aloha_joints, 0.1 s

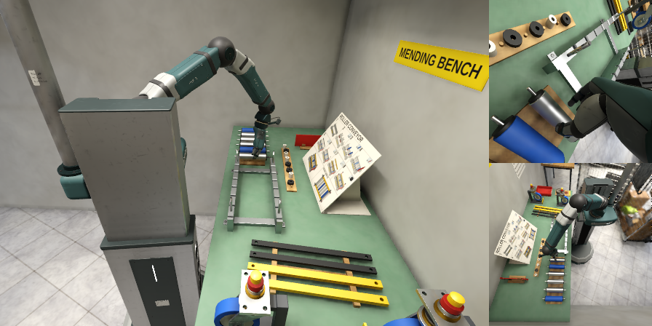R joints 53 56 83 60 130, 384 -399 62, 42 20 -88, -90 18 -39, 27, tips 15 18 125, 15 76 125, 6 44 74. Torso joints 750. Base. Camera -685 -222 654, 85 -10 -52, -10 -99 2
[0.920, 0.986, 1.451, 1.051, 2.273, 0.28, 0.015, 0.018, 0.125, 0.015, 0.076, 0.125, 0.006, 0.044, 0.074, 0.750, 0.000, 0.000, 0.000]

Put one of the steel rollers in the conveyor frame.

[0.903, 1.027, 1.425, 1.030, 2.274, 0.28, 0.015, 0.017, 0.125, 0.015, 0.076, 0.125, 0.006, 0.044, 0.074, 0.750, 0.000, 0.000, -0.001]
